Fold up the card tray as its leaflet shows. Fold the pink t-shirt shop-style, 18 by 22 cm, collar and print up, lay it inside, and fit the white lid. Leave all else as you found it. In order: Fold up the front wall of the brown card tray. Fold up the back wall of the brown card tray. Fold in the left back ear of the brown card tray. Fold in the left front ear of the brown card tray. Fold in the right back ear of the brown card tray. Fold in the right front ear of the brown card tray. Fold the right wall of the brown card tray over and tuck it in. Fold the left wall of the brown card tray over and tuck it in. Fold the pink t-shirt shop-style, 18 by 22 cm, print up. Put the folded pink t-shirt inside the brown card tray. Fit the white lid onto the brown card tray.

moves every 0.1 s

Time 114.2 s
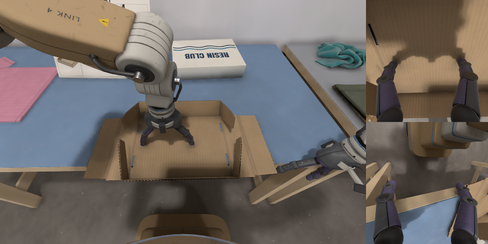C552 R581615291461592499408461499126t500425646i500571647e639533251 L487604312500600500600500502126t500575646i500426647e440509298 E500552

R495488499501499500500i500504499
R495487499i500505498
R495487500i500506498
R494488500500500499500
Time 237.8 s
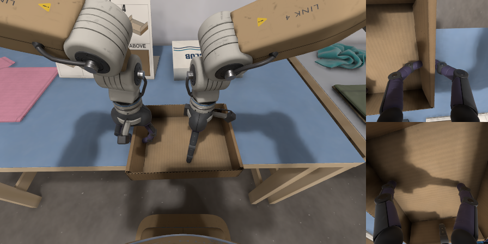C552 R508604316493600502477500403126t500425646i500574646e557506296 L467600312493600500400493496017t500517645i500483644e425506298 E500552

L496508498500500497500
Rt500509504i500494503 L496509498499500497500t500480491i500528487
L497509499499500498500t500479491i500530486
L497509499500500499500
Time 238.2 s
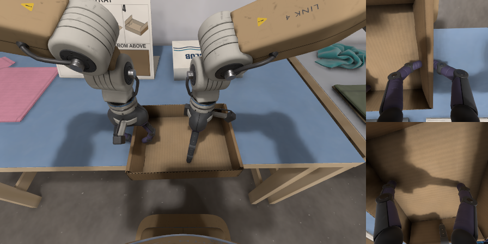C552 R508604316493600502477500403126t500425646i500574647e558506296 L466601312499600500400499496016t500516644i500483644e420507298 E500552

R501507497i500494502 Lt500479490i500532484
Rt500508503 L498509498499500501500
Lt500477489i500534483
Li500535482
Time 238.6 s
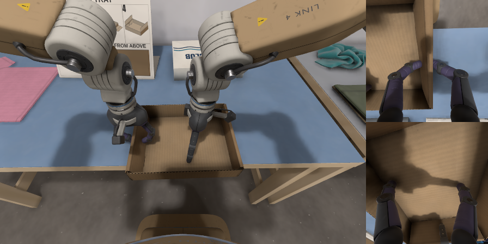C552 R508604316493600501477500403126t500425646i500574647e558506296 L466601312500600500400500496016t500516643i500483644e420507298 E500552

Lt500476488i500535481
Lt500475488i500536480
Rt500508503 Lt500475487i500537479
Rt500507502 Lt500474486i500538478
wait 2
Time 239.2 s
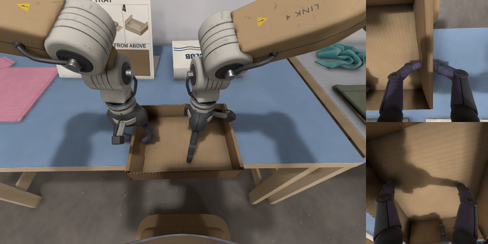C552 R508604316493600501477500403126t500425646i500574647e558506296 L466601312500600500400500496015t500515643i500483643e420507297 E500552

hold
L499507499
L499505499
L499504499
Rt500508503 L499502499
Ri500495501 L500501499
L500500499
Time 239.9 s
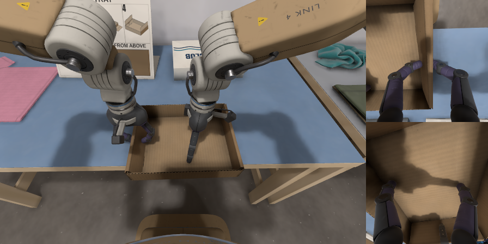C552 R509604316493600501477500403126t500424646i500574646e558506296 L466600311500600500400500496015t500515643i500483644e420507297 E500552

L499498500
hold
Rt500508503 L499498499i500539477
Ri500494503
hold
Rt500508503
hold
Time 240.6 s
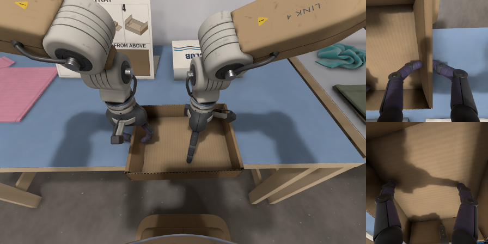C552 R508604316493600501477500403126t500425646i500574646e558506295 L466600311500600500400500496014t500514643i500483644e419507297 E500552

hold
L500499500t500480490i500533482
L500500500t500484494i500526488
L500501499t500487495i500522491
L500503499t500489496i500518493
L501505499t500491496i500516494
L501506499t500492497i500514495
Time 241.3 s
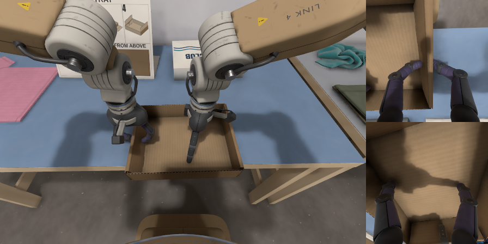C552 R508604316493600501477500403126t500425646i500574647e558506296 L466601311500600500400500496015t500516644i500483644e420507297 E500552

L501508499t500492498i500512496
L501509499t500492498i500510497
L501509499
L501509499t500492497i500509499
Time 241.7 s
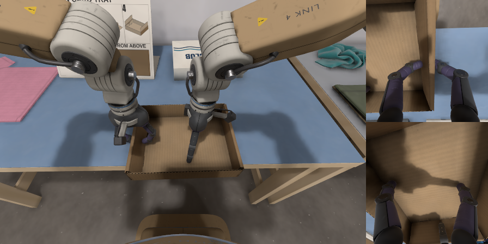C552 R508604316493600501477500403126t500425646i500574647e558506296 L467602312500600500400500496017t500518645i500484643e421508298 E500552

Rt500509503 L501509499i500509499
hold
hold
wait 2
L499504498t500483494i500520493
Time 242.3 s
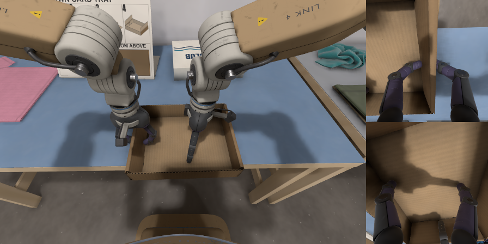C552 R508604316493600501477500403126t500425646i500574647e558506296 L467603312499600500400499496019t500519645i500483644e421509298 E500552

Lt500473487i500534482
L498503499t500470484i500539477
L498502499500500500500
L498502498
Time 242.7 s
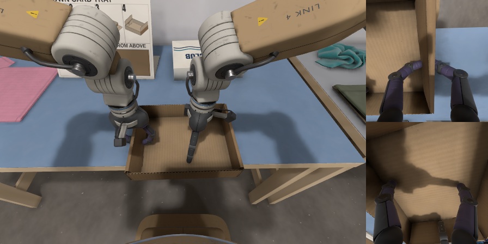C552 R508604316493600501477500403126t500425646i500574647e558506296 L466603311500600500400500496015t500516644i500485643e420509298 E500552

L498501498
Rt500509504
Ri500493503 L498500499
Lt500475486i500533480
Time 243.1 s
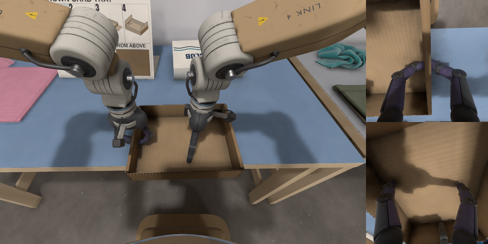C552 R509604316493600502477500403126t500425646i500574647e558506295 L465604311500600500400500496002t500512643i500493641e420509298 E500552

L500498499t500475486i500529482
Rt500508503i500493502
hold
L500499499i500531480
Rt500508502
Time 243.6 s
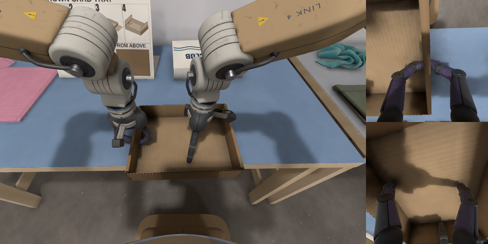C552 R509604316493600502477500403126t500425646i500574646e558506295 L465603311500600500400500496002t500511643i500492642e419509298 E500552

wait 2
Rt500507503
hold
Rt500508503i500493503
hold
R501505498
R501499498
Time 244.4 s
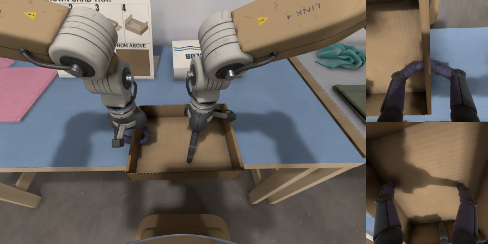C552 R509604316493600501477500403126t500425646i500574647e558506295 L465603311500600500400500496002t500511643i500492642e419509298 E500552

R501491498
R500479498
R500469499t500499500i500502499
R498468502t500495498i500505498
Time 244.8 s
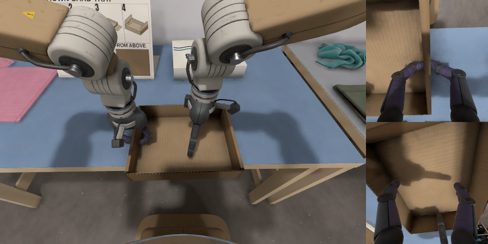C552 R508595316493600500478499403122t500431648i500569648e559501293 L465603311500600500400500496002t500511643i500492642e419509297 E500552

R496471505500500501500t500494498i500505498
R490478510502500504500
R484485514503500508500t500498499i500502499
R479490518504499509500
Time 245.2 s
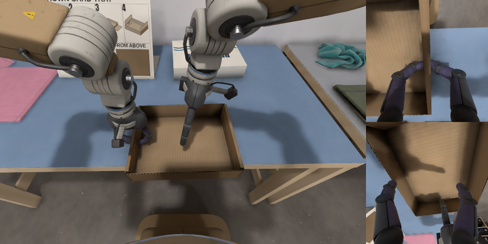C552 R503586321485599503478500403126t500426646i500573647e560498291 L465603311500600500400500496002t500511643i500492642e419509297 E500552

R477493520504499510500
R476494520504500510500
R477494521504500510500
R476495520504500510500
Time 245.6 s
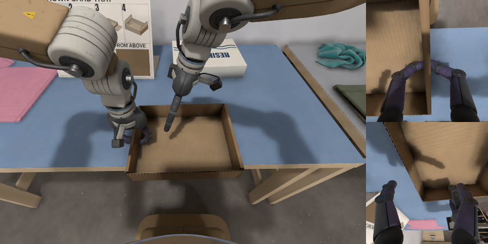C552 R492584331472596508478502402126t500426646i500574647e558501293 L465603311500600500400500496002t500511643i500492642e419509297 E500552

R475497519504500511500
R474500518504500511500
R474503517504500510500
R473506515503500510500
